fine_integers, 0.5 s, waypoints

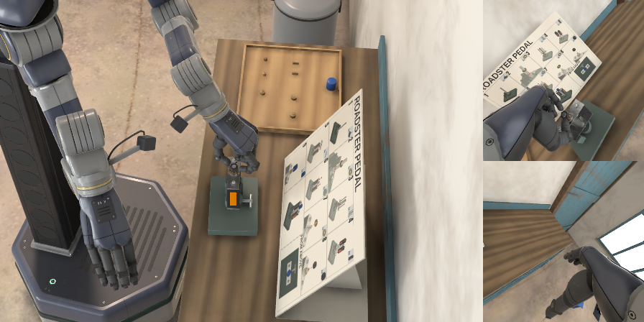R 341 -500 312, 0 0 -100, 57 -82 0, 96, tips 15 -12 123, 21 106 124, 4 106 125, -13 107 122, -28 104 102. L 456 -148 147, -1 -7 -100, -98 22 -1, 11, tips 17 -29 107, 17 -66 108, 6 -44 74, -10 -40 66, -21 -40 59. Base. Camera 715 -1166 1524, -14 60 -79, 97 25 1
34129,-50023,31192,-29923,-9460,39,9600,1497,-1196,12309,2110,10564,12424,396,10618,12530,-1253,10668,12163,-2814,10436,10223,45572,-14810,14735,19295,-24147,771,1082,1728,-2871,10680,1733,-6552,10822,607,-4353,7373,-1015,-4009,6612,-2121,-3952,5937,0,0,0

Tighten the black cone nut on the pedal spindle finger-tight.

34109,-50048,31189,-29925,-9464,35,9600,1493,-1192,12310,2112,10562,12425,394,10616,12531,-1256,10666,12164,-2816,10434,10224,45667,-15010,14713,20141,-23468,748,457,1709,-2911,10608,1829,-5474,10737,651,-4309,7392,-1021,-3982,6623,-2089,-3957,5943,-1,-4,-5
